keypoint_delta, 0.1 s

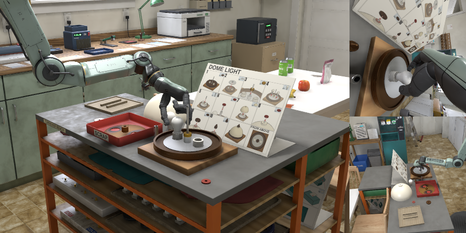R 5 493 1436, 5 79 -61, 100 1 9, 36, tips 19 18 149, 20 95 150, 8 52 89, -13 49 80. Base. Camera 606, 0 31 95, 100 1 0

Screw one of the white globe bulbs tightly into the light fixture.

R479500495540501492541500525t500499500i500500500m500500501r500500500 B500500500
